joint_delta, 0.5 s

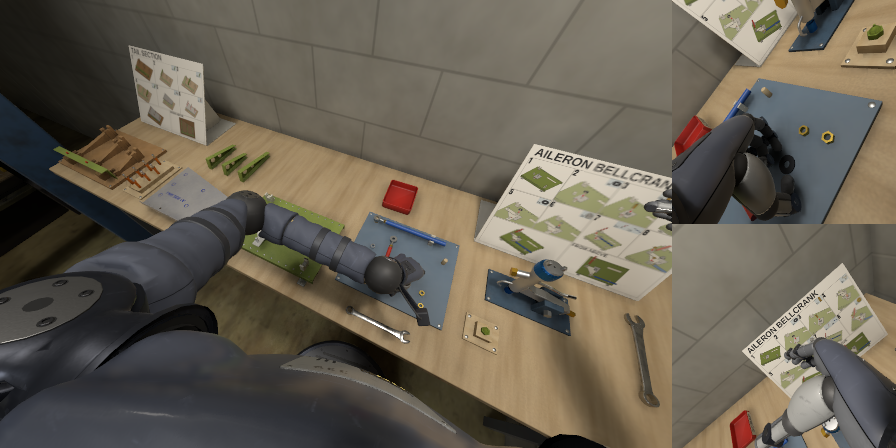R joints -10 58 44 131 -110 75 -81, 462 -384 359, 58 69 -43, 63 -72 -29, 96, tips 15 -12 123, 21 106 124, 4 106 125, -13 107 122, -28 104 102. L joints 57 14 -100 109 19 -68 68, 374 -98 -1, 0 0 -100, -77 64 0, 20, tips 16 -23 106, 17 -72 107, 6 -44 74, -10 -40 66, -21 -39 60. Torso joints 761. Base. Head 17 56. Camera 119 20 613, 54 16 -83, 29 -96 0

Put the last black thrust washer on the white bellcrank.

L496501498496495505500493t501495500i501506500m500500500r500500500l500500500 B500500500
